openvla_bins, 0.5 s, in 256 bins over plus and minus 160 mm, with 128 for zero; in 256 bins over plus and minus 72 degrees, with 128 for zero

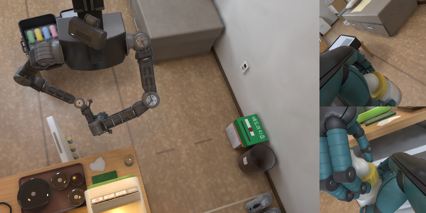R -373 124 1816, 73 29 62, -2 91 -41, 52, tips 16 13 125, 21 79 125, 4 80 125, -12 75 122. L -363 109 1764, -13 40 91, -11 90 -42, 59, tips 15 -13 125, 21 -87 126, 4 -88 126, -12 -80 121. Base. Camera 2274, 13 -41 -90

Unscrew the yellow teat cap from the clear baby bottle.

128 128 128 128 128 128 97 128 128 128 128 128 128 128 128 128 128 128 128 128 128 128 128 128 128 143 128 124 128 128 127 128 128 128 128 128 128 128 128 128 128
